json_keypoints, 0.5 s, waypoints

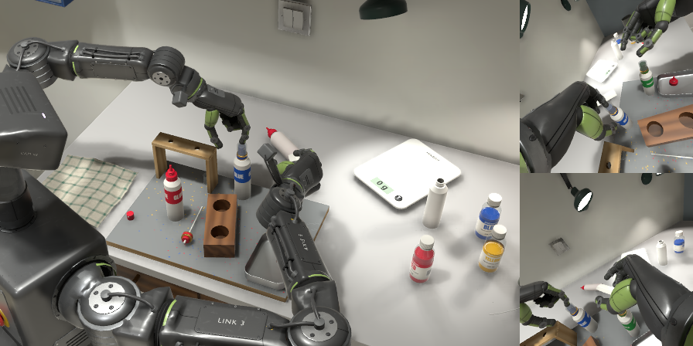R 544 -118 223, 35 82 -45, 94 -34 11, 23, tips 15 20 124, 15 74 126, 6 44 74, -10 40 66, -22 39 59. L 539 41 181, 0 -17 -99, -79 60 -10, 21, tips 15 -21 124, 15 -72 125, 6 -43 74, -10 -40 66, -21 -39 60. Base. Camera -291 -846 1187, 53 51 -67, 69 -72 0
{"right": {"points": [502.7, -216.8, 276.8, 524.2, -110.9, 220.2, 564.8, -125.5, 225.0], "thumb": [15.3, 20.2, 124.2], "index": [15.2, 73.6, 125.6], "middle": [6.4, 43.5, 74.0], "ring": [-9.7, 40.0, 66.4], "little": [-21.6, 39.3, 59.5]}, "left": {"points": [539.4, 61.4, 299.3, 522.8, 53.5, 178.9, 555.5, 28.6, 183.1], "thumb": [15.3, -21.4, 124.4], "index": [15.3, -71.9, 124.8], "middle": [6.0, -43.4, 74.4], "ring": [-9.8, -40.1, 66.0], "little": [-21.4, -38.7, 59.9]}, "base": [0.0, 0.0, 0.000]}

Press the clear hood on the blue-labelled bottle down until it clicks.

{"right": {"points": [505.2, -216.8, 275.7, 526.4, -110.9, 218.9, 567.4, -125.6, 223.7], "thumb": [15.4, 20.2, 124.2], "index": [15.1, 73.4, 125.6], "middle": [6.3, 43.7, 73.3], "little": [-21.4, 39.4, 59.5]}, "left": {"points": [542.6, 59.1, 302.5, 521.5, 54.9, 182.7, 554.0, 30.1, 184.9], "thumb": [15.6, -21.8, 124.4], "index": [14.3, -71.2, 125.9], "middle": [5.7, -43.8, 74.0], "ring": [-9.9, -40.1, 65.8], "little": [-21.2, -38.6, 59.9]}}
